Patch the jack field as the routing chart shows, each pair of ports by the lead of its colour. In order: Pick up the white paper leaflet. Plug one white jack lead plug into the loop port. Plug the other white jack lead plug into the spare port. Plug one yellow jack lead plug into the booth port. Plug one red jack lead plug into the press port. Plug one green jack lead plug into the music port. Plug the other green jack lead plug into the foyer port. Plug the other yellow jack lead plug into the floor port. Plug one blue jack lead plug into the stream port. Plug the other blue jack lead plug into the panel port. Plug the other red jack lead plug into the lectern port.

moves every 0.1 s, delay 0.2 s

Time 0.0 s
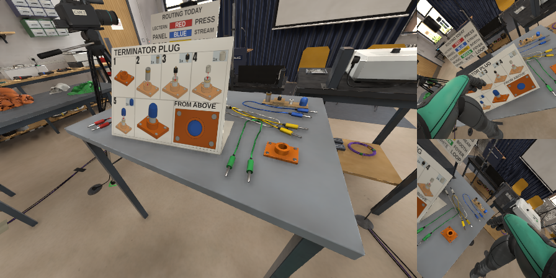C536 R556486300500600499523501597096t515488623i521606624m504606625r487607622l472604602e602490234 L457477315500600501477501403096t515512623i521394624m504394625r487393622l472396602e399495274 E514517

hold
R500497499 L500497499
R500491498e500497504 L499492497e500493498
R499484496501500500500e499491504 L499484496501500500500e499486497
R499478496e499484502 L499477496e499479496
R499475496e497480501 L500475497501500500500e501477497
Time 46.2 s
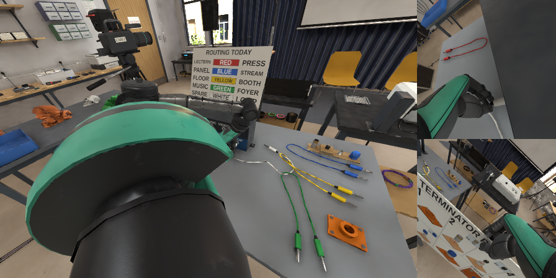C539 R655529205494600497541505591000t515540625i521552626m502550623r487548622l473548608e577503154 L517609367524597498594476475000t513461626i525446626m506447627r490460566l479461560e449538352 E569537

Rm500491495 L508500512r500500497l501499497
L505501509r500500497l501499497
Rt499533483m501492496 Lr500500497
Li495514495r500499497l500500498
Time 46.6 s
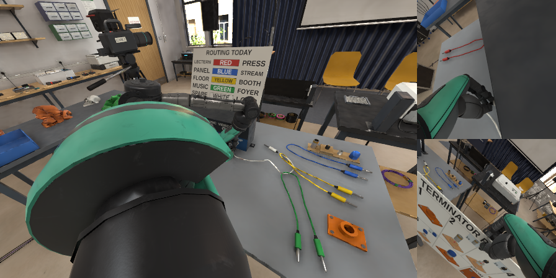C539 R655529205494600497541505591000t515540625i521553626m503551623r487548622l473548608e577503153 L519609370524597498594476475000t512460625i526446627m506447626r490460562l479460556e451538352 E569537

Rm502494496 Ll500500498
Lt505477491m499511494r500500498
L501500502t504486494i498507497m500505496r500500501l500500501
Rm502492496 L498500498t503503499i500494500m500492499r500500504l501501502
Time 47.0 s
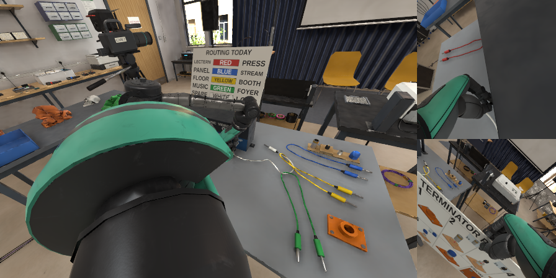C539 R655529205494600497541505591000t515540625i521553626m503551623r487548622l473548608e577503154 L519609370524597498594476475000t512459625i524446627m506448626r490459558l479460553e451538352 E569537

L497500497t503516500i500486500m500484500r500501504l500501505
L497500497t503517500i500483499m500484500r500500502
Rm500491494 Li499492497r500500502l500500503
Lt500505500i500494499m500497500r500500502
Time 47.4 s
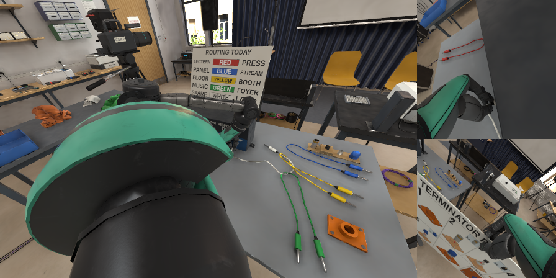C539 R655529204494600497541505591000t516540625i521553626m505551623r487548622l473548608e577503153 L518609368525597499594476475015t515468625i524439627m506436625r490460562l479461556e449538351 E569537

Ll500500502
Lt500499500r500500502
Rt498533483m501492496 Lr500500502
L498494499500501500500e496503499
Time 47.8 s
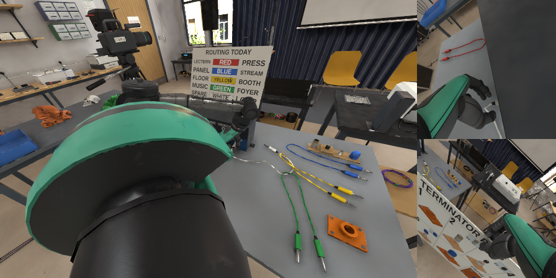C539 R655529204494600497541505591000t515540625i521553626m504551623r487548622l473548608e577503153 L518609368525597499594476475031t515477625i524431626m506430625r490460564l478461559e449538351 E569537

L495484496500502500500e491503497
L496473493500509500500
L501465490500520500500
L506465487500532500500
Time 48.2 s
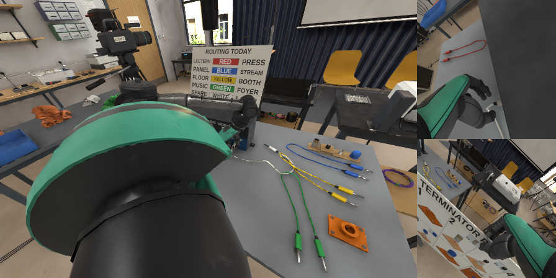C539 R655529204494600497541505591000t515540625i521553626m504551623r487548622l473548608e577502153 L516604367524597499593476473030t515476625i524430626m506431625r490460566l478461560e446538349 E569537

L511467487500539500500
L512470488500542500500
L513473488500543500500e491502495
L512476489500543500500e489503494
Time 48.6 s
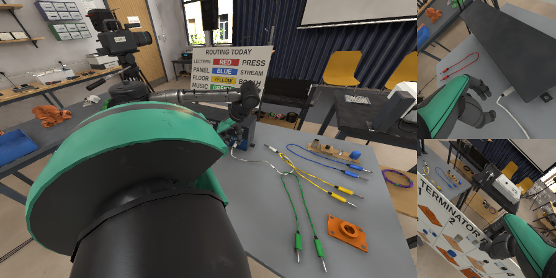C539 R655529204494600497541505591000t515540625i521553626m504551623r487548622l473548608e577503153 L519591362521597488572476435030t515476625i524430626m506431625r490460566l478461560e442537348 E569537

L512478489499544500500e491503494
L511479490499544500500e492503494
L512480490500543500500
L512480490500543499500
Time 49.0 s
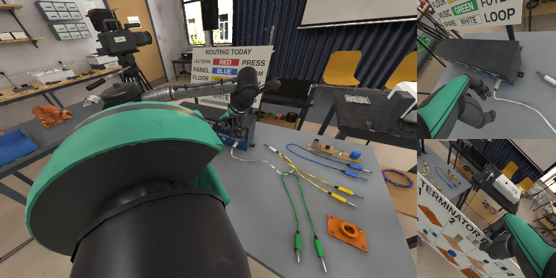C539 R655529204494600497541505591000t515540625i521553626m504551623r487548622l473548608e577503153 L524581357510597478521477405030t515476625i524430626m506431625r490460566l478461560e438538345 E569537

L511482490500544499500
L511481491500544499500
L511482491500543500500
L511482491500543500500e504504503
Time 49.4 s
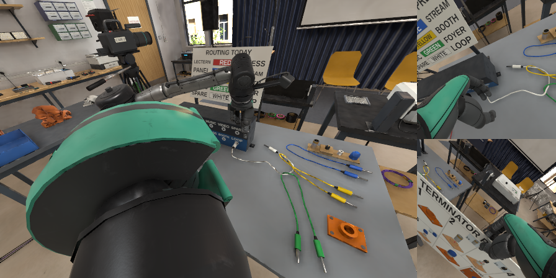C539 R656529205494600497541505591000t515540625i521553626m504551623r487548622l473548608e577503153 L528574353496597477463477410030t515476625i524430626m506431625r490460566l478461560e436539344 E569537

L512483491500543500500e508505506
L514485492499544500500
L517488494499544500500
L517495498500544499500
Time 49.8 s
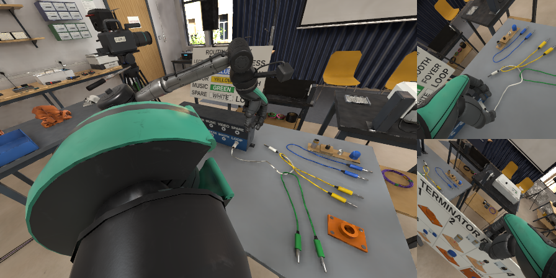C539 R655529204494600497541505591000t515540625i521553626m504551623r487548622l473548608e577503153 L532566349483597484419477447030t515476625i524430626m506431625r490460566l478461560e440540346 E569537

L516503504500543499500
L513510508500543500500
L510514510500543500500
L507517510500544499500
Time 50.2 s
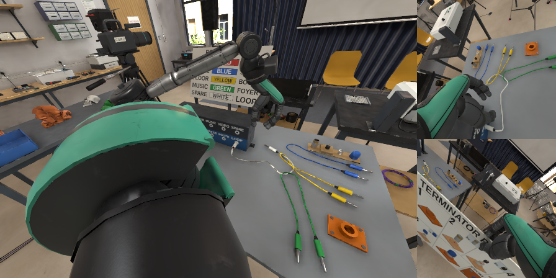C539 R655529204494600497541505591000t515540625i521553626m504551623r487548622l473548608e577503153 L539565350477597497403477503030t515476625i524430626m506431625r490460566l478461560e448537351 E569537

L505517510500544499500
L504518511500543500500
L504518512500543500500
L504519512500544499500
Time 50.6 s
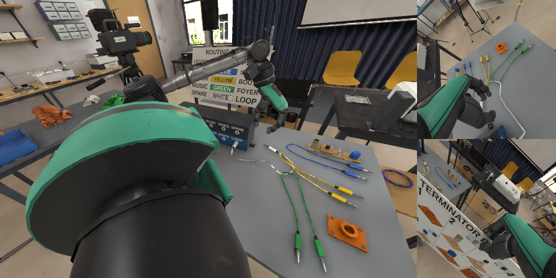C539 R655529204494600497541505591000t515540625i521553626m504551623r487548622l473548608e577503153 L542572354479597511422477559030t515476625i524430626m506431625r490460566l478461560e456536354 E569537

L504520512501544499500
L504520513501543500500
L504521514501543500500e527498506
Rm501491495r502495498 L504522515500543500500
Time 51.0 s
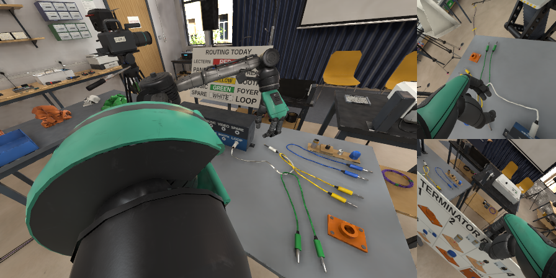C539 R655529204494600497541505591000t515540625i521553626m504551623r487548622l473548608e577503153 L544580359490597521470476592030t515476625i524430626m506431625r490460566l478461560e466536356 E569537

L504523515500543500500
L504525515500541500500
L504524516501537500500
L504524516501532500500
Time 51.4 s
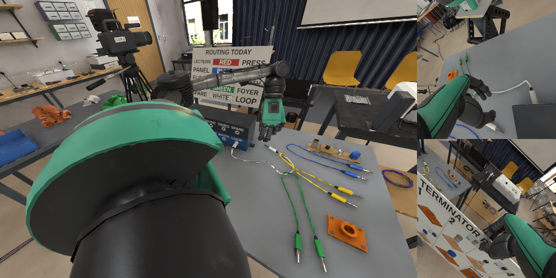C539 R655529204494600497541505591000t516540625i521553626m505551623r488548622l473548608e577503153 L547589365503597524527476593030t515476625i524430626m506431625r490460566l478461560e477536358 E569537

L504524515500528500500
L504522512500521500500
L503520508500513499500
L501515504501507499500
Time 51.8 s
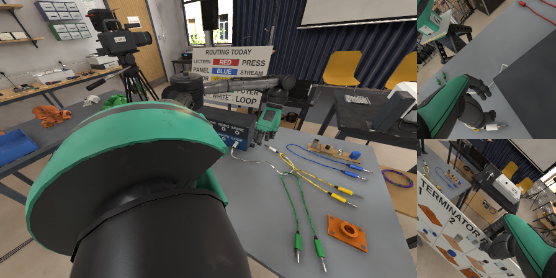C539 R655529204494600497541505591000t516540625i521553626m505551623r488548622l473548608e577503153 L549599372513597520564476573030t515476625i524430626m506431625r490460566l478461560e483539357 E569537

hold
L499501500
hold
hold
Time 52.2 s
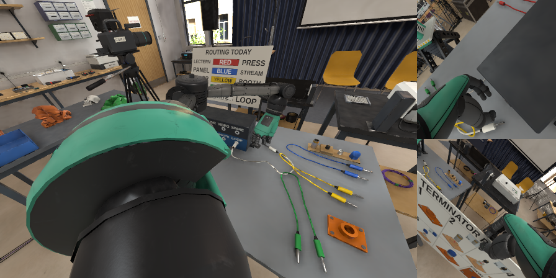C539 R655529204494600497541505591000t516540625i521553626m505551623r488548622l473548608e577503153 L550604373515597520570475567030t515476625i524430626m506431625r490460566l478461560e484539357 E569537

B500501495
B500506480
B500511463
B500514453
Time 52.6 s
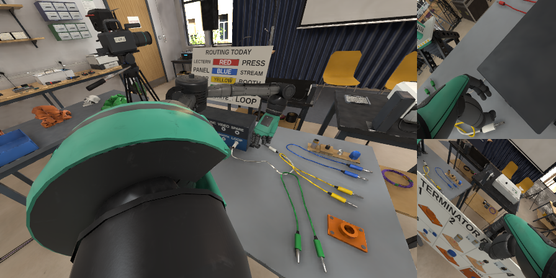C539 R655529205494600497541505591000t516540625i521553626m505551623r488548622l473548608e576503153 L550604373516597520570475567030t515476625i524430626m506431625r490460566l478461560e485540358 E569537

B500512456
B500509469
hold
hold
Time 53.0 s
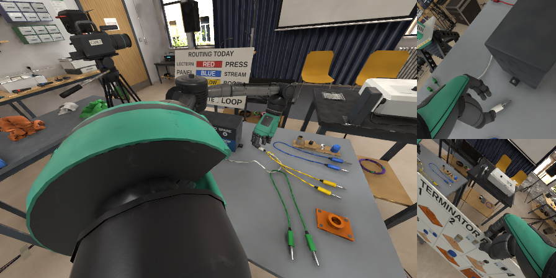C539 R655529204494600497541505591000t516540625i521553626m505551623r488548622l473548608e577503152 L550604373516597520570475567030t515476625i524430626m506431625r490460566l478461560e485539357 E569537

hold
hold
hold
L499503501498500502500t500497500i500503500m500503500
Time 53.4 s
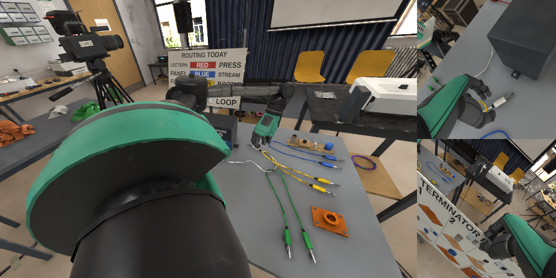C539 R655529205494600497541505591000t516540625i521553626m505551623r488548622l473548608e577503153 L550604373515597520570475567030t515476625i524430626m506431625r490460566l478461560e484540358 E569537

L500506502495500505500t500495499i500504499m500503499
L501509503493499507500t500498500i500502500m500502500
L501510503492499508500
L500512503492499508500
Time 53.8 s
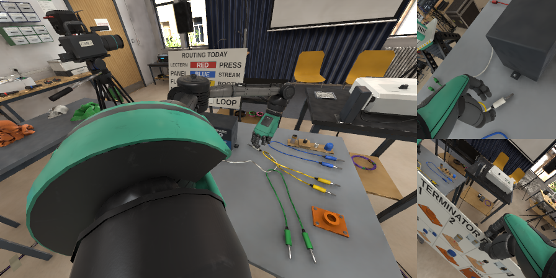C539 R655529205494600497541505591000t516540625i521553626m505551623r488548622l473548608e577503153 L550606374511598516571481568024t515472624i524434625m506433625r490460566l478461560e489541357 E569537

L500513503493500508500
L500515503495500506500
L500517502497500503500
L499515501
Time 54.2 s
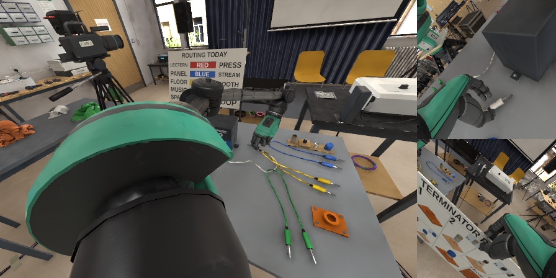C539 R655529204494600497541505591000t516540625i521553626m505551623r488548622l473548608e577503153 L550611374500600505572497570025t515473625i524433626m506433625r490460566l478461560e498544355 E569537

L499511500
hold
hold
L500501500
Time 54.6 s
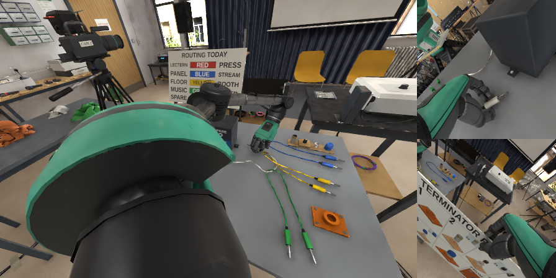C539 R655529204494600497541505591000t516540625i521553626m505551623r488548622l473548608e577503153 L549617375498600503571499570025t515473625i524433626m506433625r490460566l478461560e500546354 E569537

hold
hold
Lt500495500i500507500m500505500
L499500501
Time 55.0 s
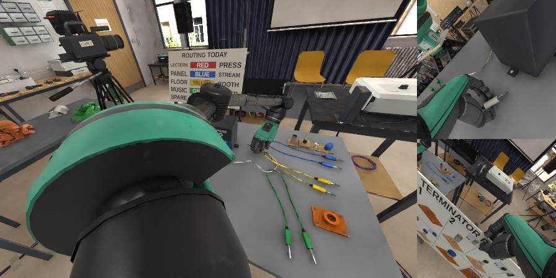C539 R655529205494600497541505591000t516540625i521553626m505551623r488548622l473548608e577503153 L550617375498600503572499570025t515473625i524433626m506434625r490460566l478461560e500546354 E569537

Lt500495500i500507499m500505500
Lt499495500i500508499m500505500
Lt499495500m500505500
Lt499500500i499500500m500502500
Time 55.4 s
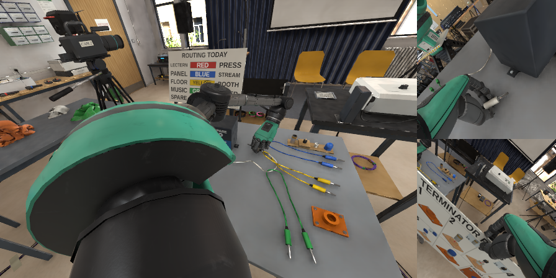C539 R655529205494600497541505591000t516540625i521553626m505551623r488548622l473548608e577503153 L549617375498600503572499570014t516468625i524440626m506439625r490460566l478461560e500546354 E569537

Lt501491497i498503498m500503498l501500499
Lt502483494i498506497m499505497r500500497l501500497
Lt502478492i498510497m499508496
L499500500r500500497l501500497
